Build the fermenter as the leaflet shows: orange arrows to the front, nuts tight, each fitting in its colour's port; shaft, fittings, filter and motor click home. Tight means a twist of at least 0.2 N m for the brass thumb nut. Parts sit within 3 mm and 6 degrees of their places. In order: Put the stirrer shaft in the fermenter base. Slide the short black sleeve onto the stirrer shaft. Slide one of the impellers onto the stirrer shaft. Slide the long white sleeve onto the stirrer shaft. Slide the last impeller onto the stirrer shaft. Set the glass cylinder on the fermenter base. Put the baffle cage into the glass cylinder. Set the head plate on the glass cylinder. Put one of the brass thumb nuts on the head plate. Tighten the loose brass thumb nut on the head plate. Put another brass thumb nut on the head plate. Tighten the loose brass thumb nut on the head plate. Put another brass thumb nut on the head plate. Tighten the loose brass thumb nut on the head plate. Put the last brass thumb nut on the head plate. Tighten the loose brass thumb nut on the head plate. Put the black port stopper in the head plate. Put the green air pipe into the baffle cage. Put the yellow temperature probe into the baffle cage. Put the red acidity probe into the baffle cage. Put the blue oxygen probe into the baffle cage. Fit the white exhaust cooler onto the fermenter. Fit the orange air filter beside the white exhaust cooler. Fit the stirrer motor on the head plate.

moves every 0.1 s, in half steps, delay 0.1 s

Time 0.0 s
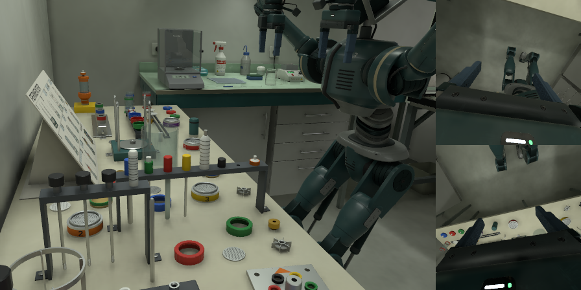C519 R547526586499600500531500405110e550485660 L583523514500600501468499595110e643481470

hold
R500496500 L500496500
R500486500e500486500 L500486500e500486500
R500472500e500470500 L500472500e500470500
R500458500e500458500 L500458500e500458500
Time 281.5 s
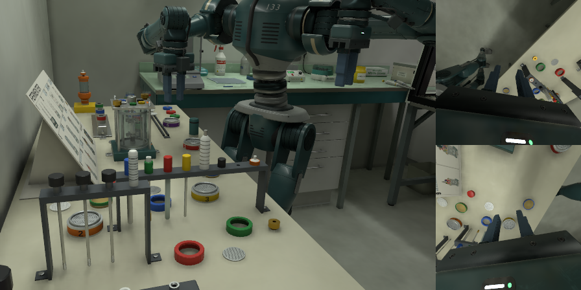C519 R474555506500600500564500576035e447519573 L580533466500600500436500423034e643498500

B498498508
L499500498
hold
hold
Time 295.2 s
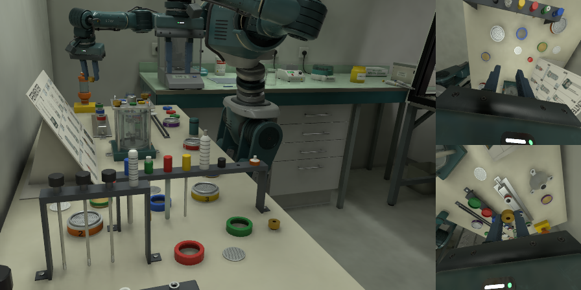C519 R391556585497595530400499492025e425504636 L479533479500600500404500471034e550497473

R538490451499432497500
R540488452501434498500
R543488451500434500500
R545488450500432500500
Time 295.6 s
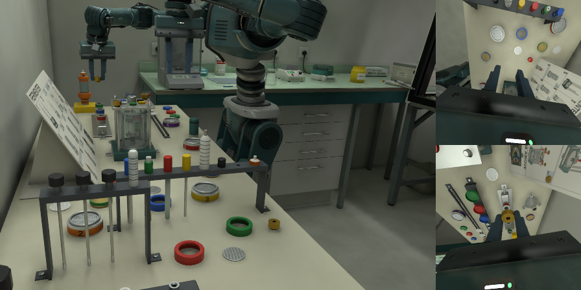C519 R399554574484596525416500445025e426501633 L479533479500600500404500471034e550498473

R548488449500432500500
R548490449498432499500
R547490451498436499500
R543490454500440500500
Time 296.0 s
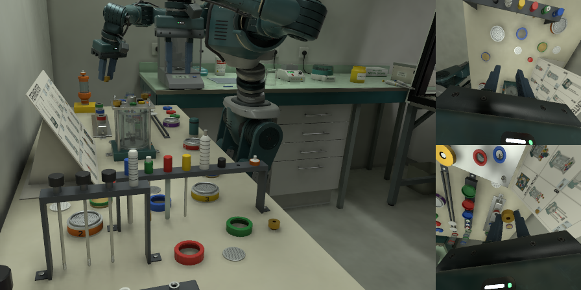C519 R410551564474596514452500412025e427499631 L479533479500600500404500471034e550498473

R537492461500448500500
R529498471500460500500
R517508482500476500500
R510518492500488500500
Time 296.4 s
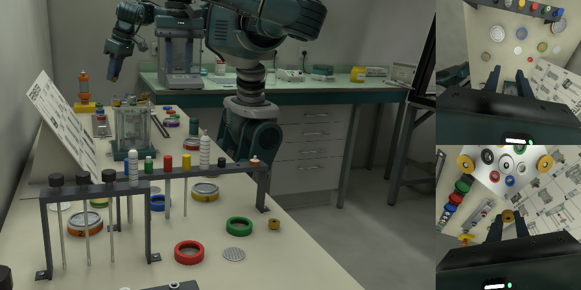C519 R416551557470595506481500402025e427498629 L479533479500600500404500471034e550498473

hold
R503506499
R500500500500500500500
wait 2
R499520502498500499500
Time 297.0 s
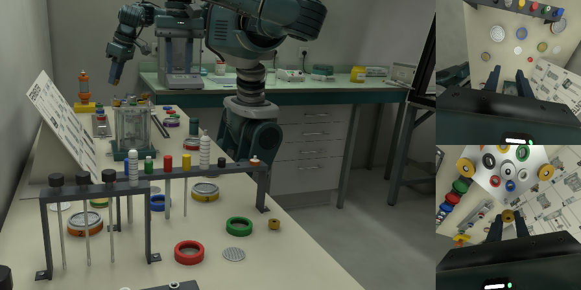C519 R416553557471595505483500401025e428499628 L479533479500600500404500471034e550498473

R499540502496500500500
R498546503
R499536502497500501500
R500530500
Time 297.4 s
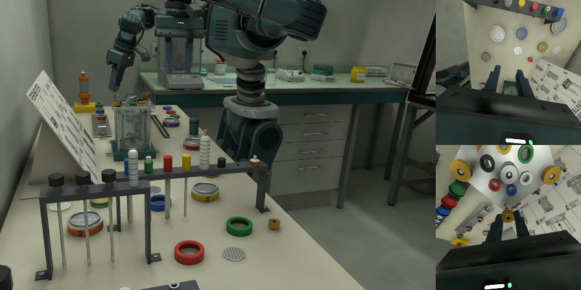C519 R416560557471596503483498401025e427503630 L479533479500600500404500471034e550498473

R502526501
R502514501
hold
R503504499
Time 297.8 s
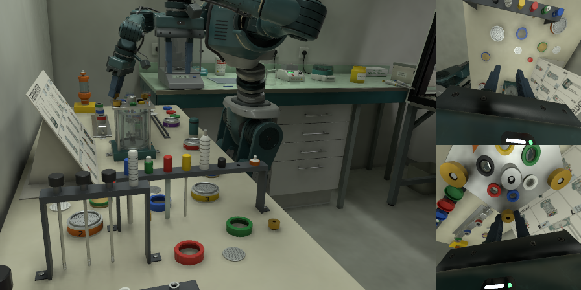C519 R416564557470595503483498401025e427505630 L479533479500600500404500471034e550498473

hold
hold
R503504499500500500511
hold
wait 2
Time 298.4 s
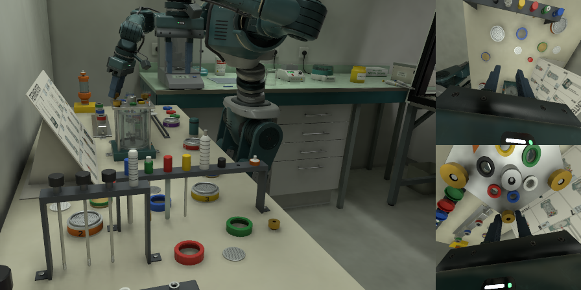C519 R416565557470595503483498401036e427505630 L479533479500600500404500471034e550498473

R500500500501476494500
R500498500503434483500
R500498500507404476500
R500496500509394473500
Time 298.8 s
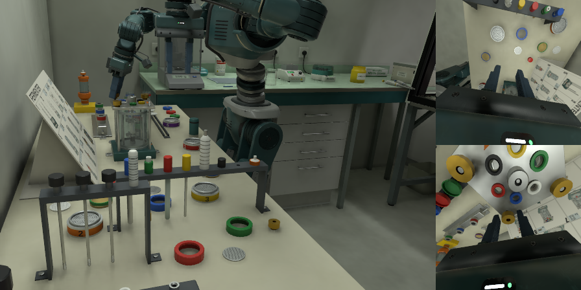C519 R416565557478597497514500401036e426505634 L479533479500600500404500471034e550498473

R503498499512394475500
R503498499518392478500
R503498499515414483500
R500498500507456492500
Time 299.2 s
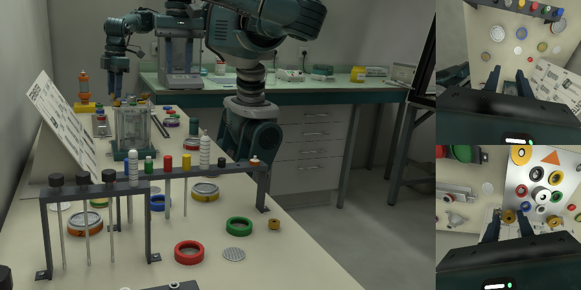C519 R417564557498600498578500438036e426505632 L479533479500600500404500471034e550498473

hold
hold
hold
R500500500500500500464
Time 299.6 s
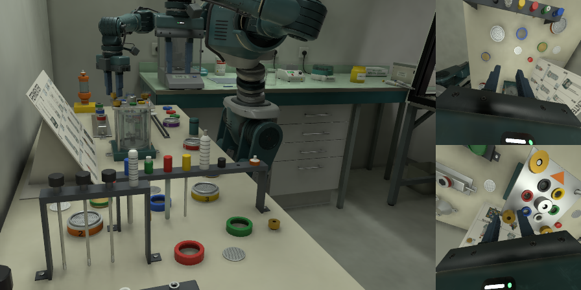C519 R417564557500600500585499447036e427505631 L479533479500600500404500471034e550498473

hold
hold
R497500501
R497500501502524501500
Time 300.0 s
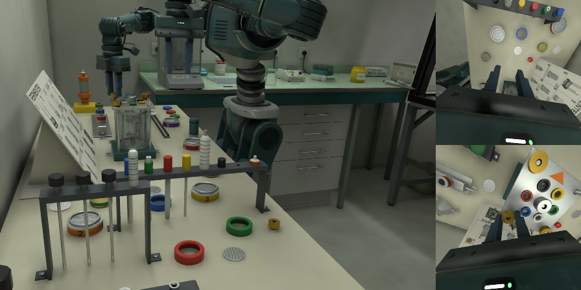C519 R417564557501600499585499447026e427505631 L479533479500600500404500471034e550498473

R497500501502566501500
R497500501502598501500
R497500501502608501500
R497500501502608501500e501508498
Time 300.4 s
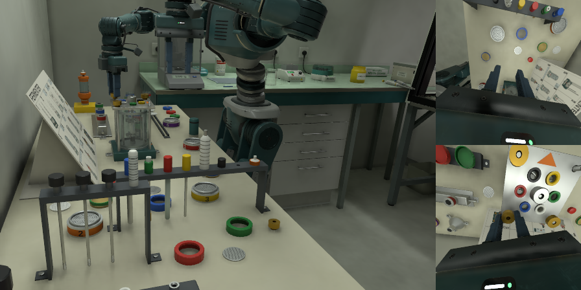C519 R417564557501600500549499413026e427505631 L479533479500600500404500471034e550498473

R497500501502608501500
R497500501502610501500
R497500501502610501500
R498500499502608501500
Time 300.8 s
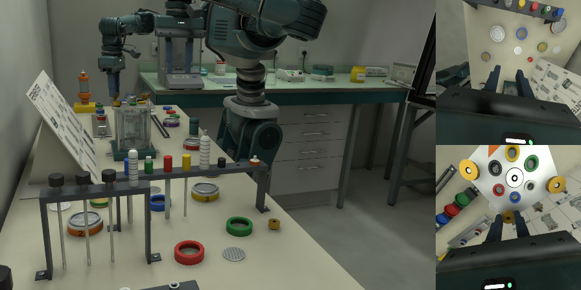C519 R417564557500600499472500404026e427507631 L479533479500600500404500471034e550498473

R498500499503608499500
R498500499503608499500
R498500499502608501500
R498500499502608501500
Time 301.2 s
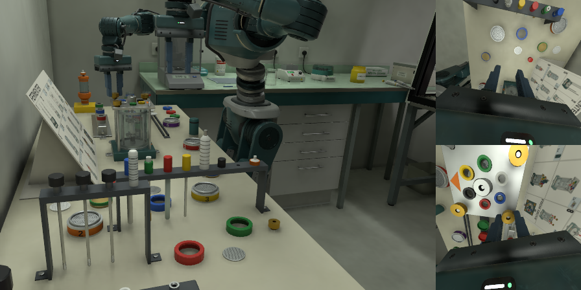C519 R417564557500600500412500452026e427507631 L479533479500600500404500471034e550498473

R497500498500608500500
R497500498500610500500
R497500498500610500500
R497500498500608500500
